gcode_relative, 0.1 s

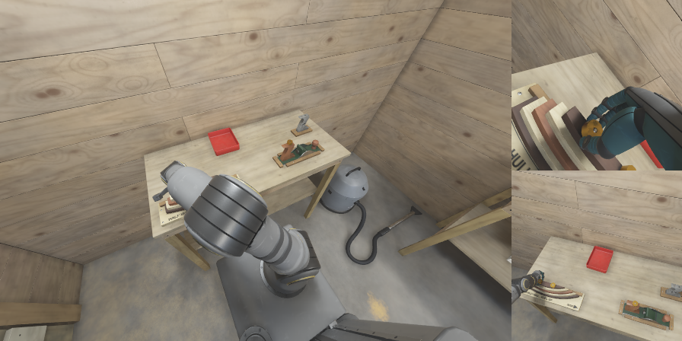R 473 223 989, 0 0 -100, 99 14 0, 18, tips 12 22 104, 19 52 105, 2 53 105. Base. Camera 7 126 1553, 57 -28 -77, -44 -90 0

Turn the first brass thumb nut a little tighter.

G91 G1 X0.7 Y-0.2 Z-0.1 A-0.2 B0.0 C-2.0 S3.4
